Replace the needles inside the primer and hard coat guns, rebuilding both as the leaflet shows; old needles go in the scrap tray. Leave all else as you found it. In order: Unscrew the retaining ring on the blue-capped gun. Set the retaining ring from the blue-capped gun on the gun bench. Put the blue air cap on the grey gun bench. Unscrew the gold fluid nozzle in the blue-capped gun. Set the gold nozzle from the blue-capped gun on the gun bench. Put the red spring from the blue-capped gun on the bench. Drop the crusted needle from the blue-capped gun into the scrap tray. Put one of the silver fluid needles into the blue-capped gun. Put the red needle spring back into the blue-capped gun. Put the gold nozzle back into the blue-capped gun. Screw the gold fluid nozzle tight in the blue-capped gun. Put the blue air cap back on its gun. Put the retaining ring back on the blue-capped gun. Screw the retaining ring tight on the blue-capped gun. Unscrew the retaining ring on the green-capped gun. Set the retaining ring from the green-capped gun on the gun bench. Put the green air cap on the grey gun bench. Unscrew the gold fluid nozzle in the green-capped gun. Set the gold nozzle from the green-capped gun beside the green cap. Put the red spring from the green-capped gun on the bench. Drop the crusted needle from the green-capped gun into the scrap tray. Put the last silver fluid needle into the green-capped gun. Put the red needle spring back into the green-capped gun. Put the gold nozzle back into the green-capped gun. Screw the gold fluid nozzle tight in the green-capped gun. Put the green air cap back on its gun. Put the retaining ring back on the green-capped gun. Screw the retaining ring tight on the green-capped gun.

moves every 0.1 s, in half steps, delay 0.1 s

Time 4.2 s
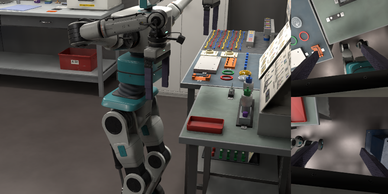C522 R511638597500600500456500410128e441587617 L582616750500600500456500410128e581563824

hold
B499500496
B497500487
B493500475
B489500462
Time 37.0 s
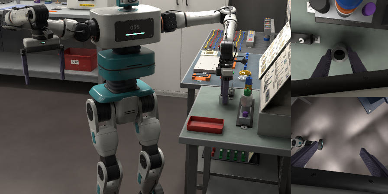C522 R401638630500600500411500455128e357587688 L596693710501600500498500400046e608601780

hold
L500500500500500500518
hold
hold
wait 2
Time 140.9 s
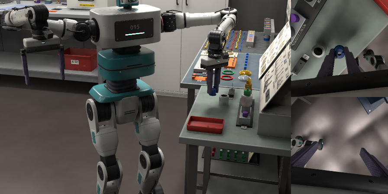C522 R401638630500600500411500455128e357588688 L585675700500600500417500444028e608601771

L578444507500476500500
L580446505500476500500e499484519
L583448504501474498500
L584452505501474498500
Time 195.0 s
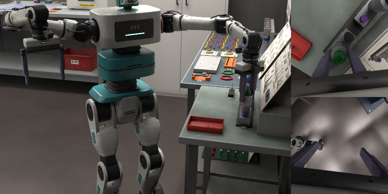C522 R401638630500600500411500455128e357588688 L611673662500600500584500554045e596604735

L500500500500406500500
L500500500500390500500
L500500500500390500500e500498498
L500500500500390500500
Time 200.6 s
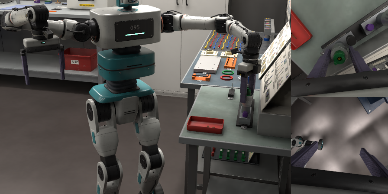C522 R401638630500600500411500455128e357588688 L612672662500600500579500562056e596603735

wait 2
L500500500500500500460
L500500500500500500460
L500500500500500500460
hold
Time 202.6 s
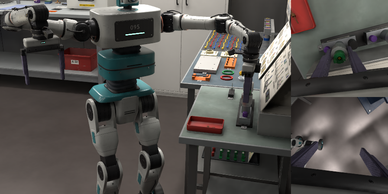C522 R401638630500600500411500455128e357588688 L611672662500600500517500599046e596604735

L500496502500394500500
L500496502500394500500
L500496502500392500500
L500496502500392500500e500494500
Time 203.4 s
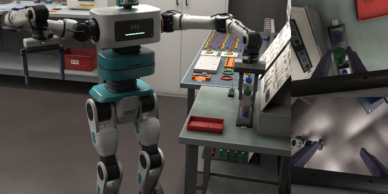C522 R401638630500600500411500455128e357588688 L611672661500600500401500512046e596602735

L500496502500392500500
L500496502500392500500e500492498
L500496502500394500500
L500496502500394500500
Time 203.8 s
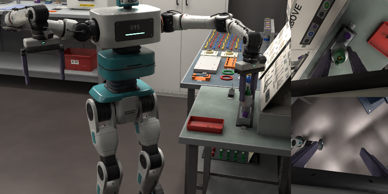C522 R401638630500600500411500455128e357588688 L611672661500600500423500436046e596601735

L500496502500392500500e500494498
L500496502500392500500
L500496502500392500500
L500496500500392500500e498492500
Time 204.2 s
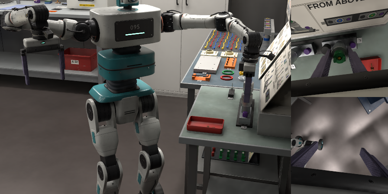C522 R401638630500600500411500455128e357588688 L611672661500600500493500400046e596601735

L500496500500394500500
L500496500500402500500
L500496500500438500500
L500500500500478500500
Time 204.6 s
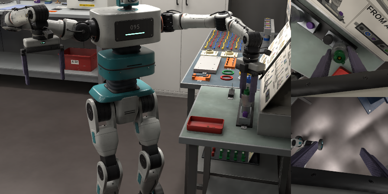C522 R401638630500600500411500455128e357588688 L612671662500600500562500422046e595600735

hold
hold
L500470500
L500440500e494468501
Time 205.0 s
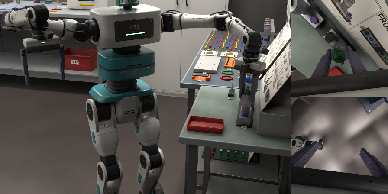C522 R401638630500600500411500455128e357588688 L612671662500600500565500424046e595599735

L498414500e491458496
L496404501500502500500e489458497
L488406503500512500500e488456501
L473424507500524500500
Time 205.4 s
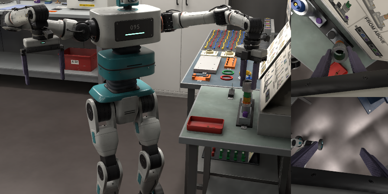C522 R401638630500600500411500455128e357588688 L611652662500600499564500423046e593589735

L452480514502532500500
L439538520502534500500
L438574518500534502500
L444586516500534502500
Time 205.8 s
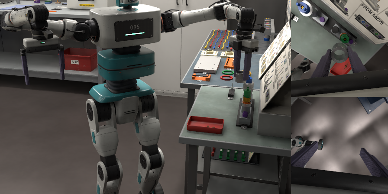C522 R401638630500600500411500455128e357588688 L600652665501600500544499410046e597590740

L450592515500534502500
L453592512500532502500e510532508
L459594510500532502500e507532502
L466594511500534500500e503534497
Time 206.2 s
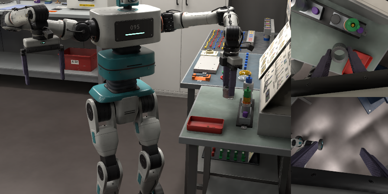C522 R401638630500600500411500455128e357588688 L590672668500600500520500402046e599598742

L475590508498530500500
L483580504498526500500
L492556502500516500500
L496532501
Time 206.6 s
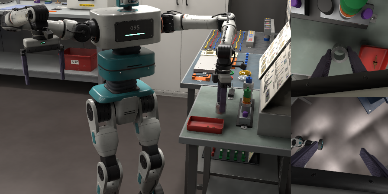C522 R401638630500600500411500455128e357588688 L585690669500600500499500400046e599605741

L500514500
hold
hold
L500502500500500500518
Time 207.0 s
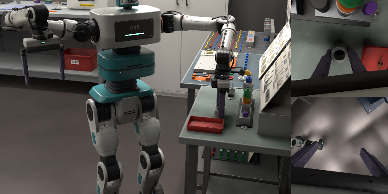C522 R401638630500600500411500455128e357588688 L585693669500600500498500400046e599606740

hold
hold
hold
hold
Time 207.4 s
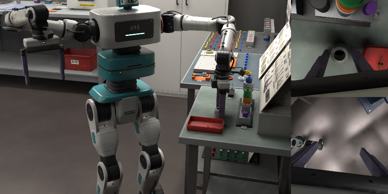C522 R401638630500600500411500455128e357588688 L584693669500600500498500400064e599606740

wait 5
L502498500
hold
hold
hold
L500488500
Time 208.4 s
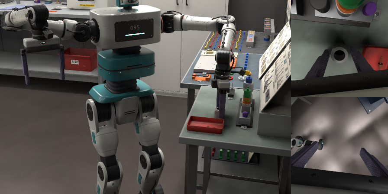C522 R401638630500600500411500455128e357588688 L585693669500600500498500400064e599606740

L500476500
L500464500
L500454500500502500484
L502438500500514500500e499466502
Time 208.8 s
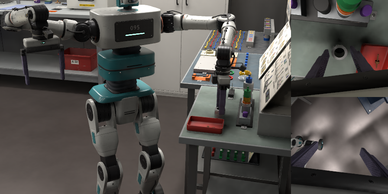C522 R401638630500600500411500455128e357588688 L585686669500600500497500400064e600603742

L503426497500526500500
L510420498500532500500
L517422496502534500500
L529426493502534500500
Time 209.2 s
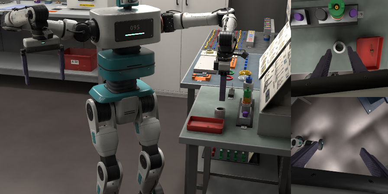C522 R401638630500600500411500455128e357588688 L587669669500600500475500403048e599596743

L536430489500534500500
L548438486500534500500
L558448483500534500500
L569466480500534500500
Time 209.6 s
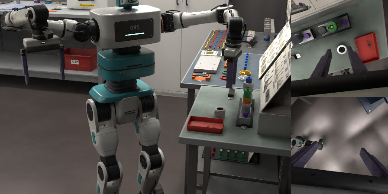C522 R401638630500600500411500455128e357588688 L597655666499600500451499413048e598593741

L573482479501534498500
L563502482501530498500e482502471
L546514486500524498500e488504478
L527512493
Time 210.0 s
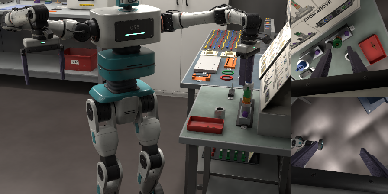C522 R401638630500600500411500455128e357588688 L610654662499600500433500426048e594593735

L510504498500504498500
hold
hold
L500512500
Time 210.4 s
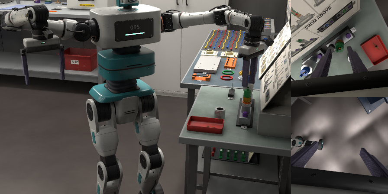C522 R401638630500600500411500455128e357588688 L612654662500600500431500427048e594593734

L500526500
L500542498
L500548498
L500540500
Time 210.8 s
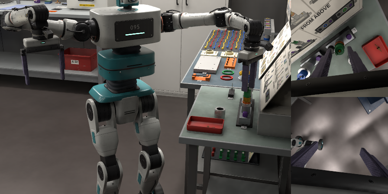C522 R401638630500600500411500455128e357588688 L612662661500600500431500427048e595597734

L500524500
L500510500
hold
hold
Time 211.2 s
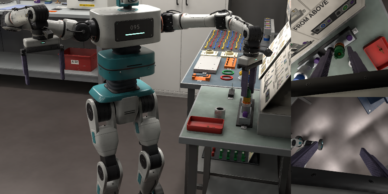C522 R401638630500600500411500455128e357588688 L611666661500600500431500427048e595599735

L502500500500500500460
L502500500500500500460
L500500500500500500460
hold
L500500500500498500463
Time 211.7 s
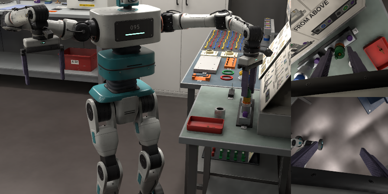C522 R401638630500600500411500455128e357588688 L612666661500600500431500427029e595599735

hold
L500500500500500500500
hold
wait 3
L500488500
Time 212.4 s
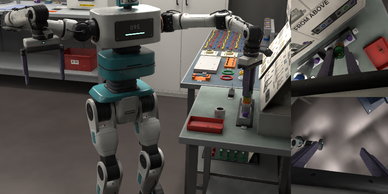C522 R401638630500600500411500455128e357588688 L612666661500600500432500427028e595599735

L500476500
L500462500
L497454503500502500500
L487444514500514500500e503470514
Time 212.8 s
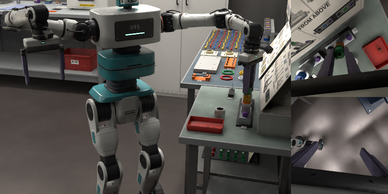C522 R401638630500600500411500455128e357588688 L612660661500600500432500427028e595596735

L474448529500526500500e514468531
L462488545500532500500e528488553
L452534554502532501500e532510560
L452564554502532501500e529520557
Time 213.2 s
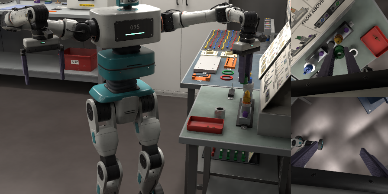C522 R401638630500600500411500455128e357588688 L605654669501600499419501442028e600593745

L455574549500534502500
L458578546500534502500
L461582543500534502500
L466586537500534502500
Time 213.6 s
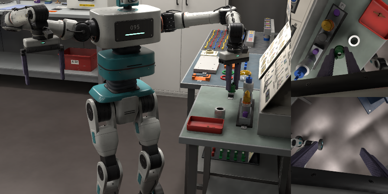C522 R401638630500600500411500455128e357588688 L596670679501600500407500464028e605599755

L471586532500534500500
L479582522500530500500
L485574514500524500500e502524500
L494554508500514500500e499516496
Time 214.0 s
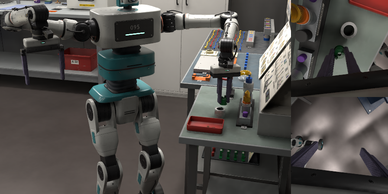C522 R401638630500600500411500455128e357588688 L590689685500600500401500487028e606606757

L499530502500506500500e500508498
L500512500
hold
L500500500
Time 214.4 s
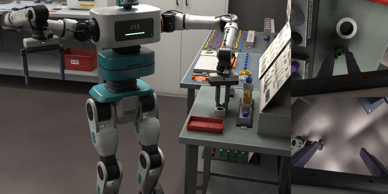C522 R401638630500600500411500455128e357588688 L589694686500600500400500492028e606607756

hold
L500500500500500500519
hold
hold
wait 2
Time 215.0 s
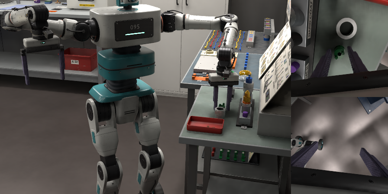C522 R401638630500600500411500455128e357588688 L589695686500600500400500492047e606607756

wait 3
L500488500
L500472500
L500458500
L500450500500502500500
